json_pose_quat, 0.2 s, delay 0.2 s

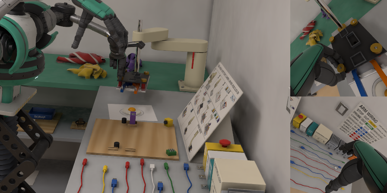R 393 -472 456, 0 0 -100, 100 0 0, 96, tips 15 -12 123, 21 106 124, 4 106 125, -13 107 122, -28 104 102. L 362 427 131, 0 1 -100, 1 -100 -1, 19, tips 16 -29 124, 24 -65 126, 5 -61 125, -11 -43 56, -22 -42 51. Base. Camera 566 -1638 713, -4 95 -31, 99 7 8
{"right": {"position": [0.393, -0.472, 0.456], "rotation": [0.001, 0.707, 0.707, 0.002], "gripper": 0.096, "thumb": [0.015, -0.012, 0.123], "index": [0.021, 0.106, 0.124], "middle": [0.004, 0.106, 0.125], "ring": [-0.013, 0.107, 0.122], "little": [-0.028, 0.104, 0.102]}, "left": {"position": [0.362, 0.427, 0.131], "rotation": [0.004, -1.000, -0.004, 0.002], "gripper": 0.019, "thumb": [0.016, -0.029, 0.124], "index": [0.024, -0.065, 0.126], "middle": [0.005, -0.061, 0.125], "ring": [-0.011, -0.043, 0.056], "little": [-0.022, -0.042, 0.051]}, "base": [0.000, 0.000, 0.000]}

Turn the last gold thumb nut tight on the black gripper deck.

{"left": {"position": [0.363, 0.428, 0.130], "rotation": [0.003, -1.000, -0.003, 0.002], "gripper": 0.035, "thumb": [0.015, -0.022, 0.124], "index": [0.024, -0.071, 0.126], "middle": [0.006, -0.072, 0.126], "ring": [-0.011, -0.041, 0.061], "little": [-0.022, -0.041, 0.054]}}
